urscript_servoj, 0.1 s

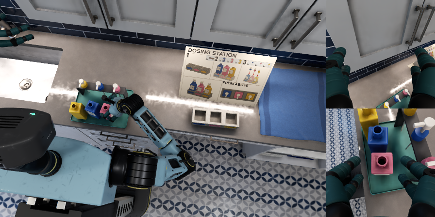R joints 7 32 -37 127 -130 75 -118, 348 -14 165, 12 62 -78, 98 -19 0, 66, tips 19 -41 131, 19 41 131, -19 41 131, -19 -41 131. L joints 39 56 11 137 -104 77 -68, 452 216 601, 84 -49 -24, -50 -86 0, 112, tips 19 66 131, 19 -66 131, -19 -66 131, -19 66 131. Torso joints 919. Base. Camera 28 -307 1201, 32 4 -95, 13 -99 0
servoj([0.1211, 0.5636, -0.6408, 2.2244, -2.2656, 1.3060, -2.0580]) # right
rq_move(104) # right
set_thumb([0.019, -0.041, 0.131]) # right
set_index([0.019, 0.041, 0.131]) # right
set_middle([-0.019, 0.041, 0.131]) # right
set_ring([-0.019, -0.041, 0.131]) # right
servoj([0.6813, 0.9809, 0.1968, 2.3878, -1.8098, 1.3385, -1.1874]) # left
rq_move(0) # left
set_thumb([0.019, 0.066, 0.131]) # left
set_index([0.019, -0.066, 0.131]) # left
set_middle([-0.019, -0.066, 0.131]) # left
set_ring([-0.019, 0.066, 0.131]) # left
set_torso([0.919])
set_base([0.000, 0.000, 0.0000])

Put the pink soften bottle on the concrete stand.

servoj([0.2434, 0.4714, -0.7685, 2.1440, -2.3972, 1.4533, -1.9654]) # right
rq_move(102) # right
set_thumb([0.019, -0.042, 0.131]) # right
set_index([0.019, 0.042, 0.131]) # right
set_middle([-0.019, 0.042, 0.131]) # right
set_ring([-0.019, -0.042, 0.131]) # right
set_base([0.000, 0.000, -0.0001])
